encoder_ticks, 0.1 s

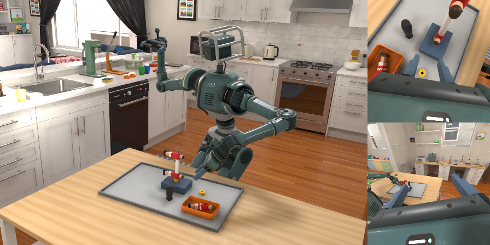R joints 38 66 44 112 -60 88 -12, 298 -359 557, 67 74 -7, 73 -65 21, 110. L joints 108 98 -123 103 -65 45 -49, 422 439 99, 49 -42 -76, -64 -77 1, 46. Torso joints 397. Base. Camera 1136 1557 792, -47 -82 -32, -87 48 4
2480,2800,2548,3324,1368,3046,1912,110,3275,3162,651,3219,1304,2561,1488,46,397,0,0,2048

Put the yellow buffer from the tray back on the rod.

2480,2800,2548,3324,1368,3046,1912,110,3240,3178,618,3206,1312,2497,1461,46,397,0,0,2048
